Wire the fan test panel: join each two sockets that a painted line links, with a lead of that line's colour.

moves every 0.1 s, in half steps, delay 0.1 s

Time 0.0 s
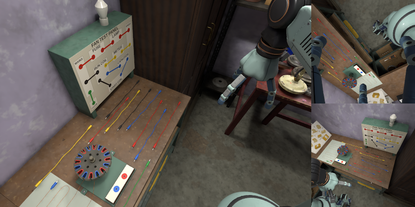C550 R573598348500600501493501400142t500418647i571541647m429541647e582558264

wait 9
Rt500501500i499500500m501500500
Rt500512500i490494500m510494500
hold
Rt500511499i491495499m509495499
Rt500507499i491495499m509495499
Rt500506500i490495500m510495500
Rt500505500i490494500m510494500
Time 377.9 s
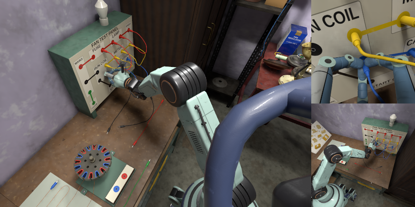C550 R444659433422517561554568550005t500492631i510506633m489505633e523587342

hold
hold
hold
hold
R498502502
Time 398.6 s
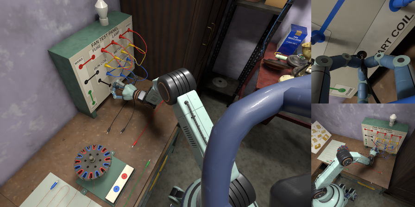C550 R448682432412512546511599495007t500487631i511505631m491504631e522604357

R487500506t500505496i489495493m510495493
R489500506
hold
Rm511496493
hold
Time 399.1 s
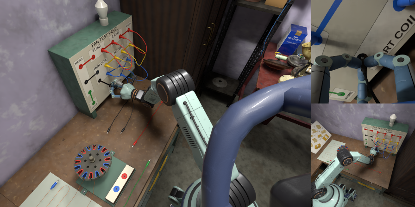C550 R446682433412512546511599495006t500488630i511504631m491503631e521605357

hold
R496500503i488497493
R493500505
R491500506
R491498506t500504498
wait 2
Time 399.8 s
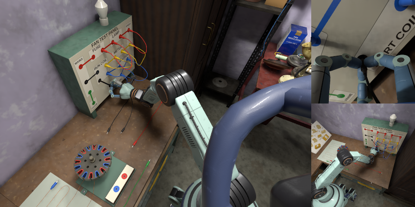C550 R444682433412512546511599495006t500488630i511504631m491504631e521606357

hold
R493500505t500508494i482494486m517493486
R489500508t500512490i478491480m522490479
R487500508t500513490i477491480
R485500509m523490479
R487500508
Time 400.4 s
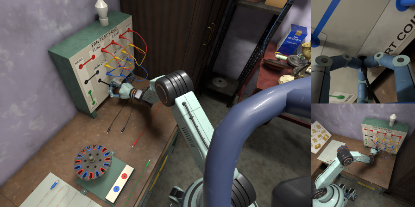C550 R443682434412512546511599495006t500489630i511504630m491504630e520606357

R485500509t500512491
R482500511
R480500513i478489481m522489480
R480500513
R482500511
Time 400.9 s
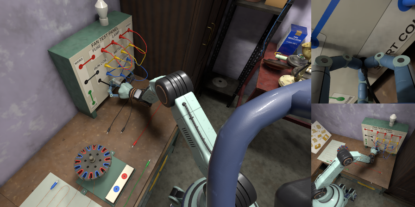C550 R443682435412512546511599495006t500489628i511505630m491505630e520607357

hold
R484500511500500500500
Rt500509495i483491486m518490485
R491500506t500503498i493496496m507496496
R498500502t500499500i501500500m499500500
R500500502t500497500i502501500m498501500
hold
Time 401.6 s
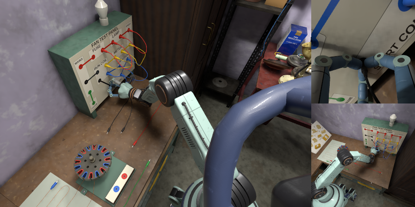C550 R443682435412512546511599495008t500489628i512505630m490505631e520606357

hold
R504500497t500496501i504503501m495504501
R524498486495504497500t500495503i505504501m493505501
R550494474491506493500t500494504i505504502
R574490459489508492500m496502501
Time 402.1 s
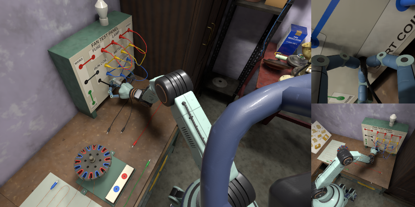C550 R446682433413514548513599493020t500483629i516509631m484509631e522602355

R589488451487510492500t500497502
R591484449487512492500
R587482449483512493500
R568484454469520499500
R543488463457530507500
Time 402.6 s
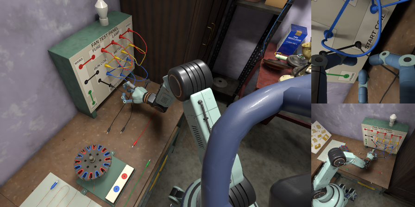C550 R470678420420527554517596477026t500479632i518510632m482510632e531584345

R525492469449536512500
R520494472448538515500
R516494473446540517500
R514492473448542519500
R510494472451544520500
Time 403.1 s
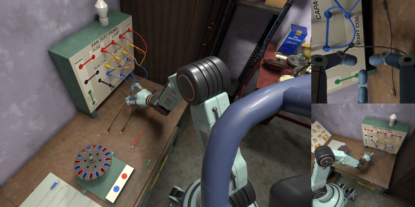C550 R477676412436546561489574434026t500479632i518510632m481510632e534573330

R508496474453544522500
R504496477453546524500
R504496477453546524500
R502496475455546524500
R502498475455546524500
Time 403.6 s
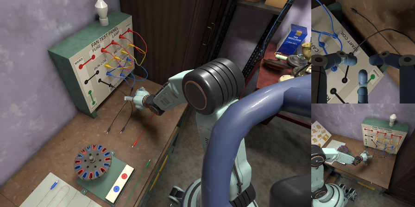C550 R479676406450561562445533423026t500479632i518510632m481510632e535568321

R500502478457546521500
R498504478457546519500
R498506476458546515500
R496506476460548513500
R494510477460550513500
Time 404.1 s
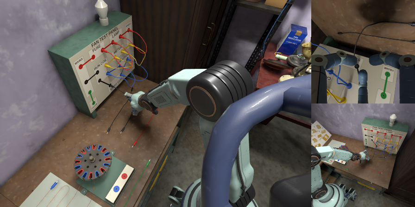C550 R480677399464577553414493450026t500479632i518510632m481510632e536566316

R492512479461552510500
R491514481463554510500
R489514484465556510500
R490514486467558509500
R490514487467558509500
